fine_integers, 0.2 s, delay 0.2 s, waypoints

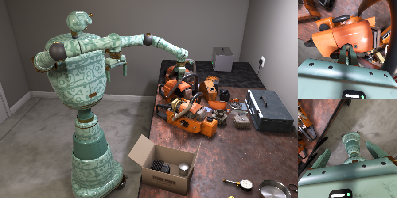R 412 10 1303, 0 0 -100, 0 -100 0, 110. L 439 588 1089, -1 0 -100, 76 -65 -1, 8. Camera 1455 -810 1897, -60 63 -49, 72 69 -1
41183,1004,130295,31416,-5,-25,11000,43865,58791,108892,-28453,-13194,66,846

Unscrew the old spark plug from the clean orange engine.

41142,958,130287,31420,-2,-19,11000,43857,58755,108833,-19889,-24095,-110,44
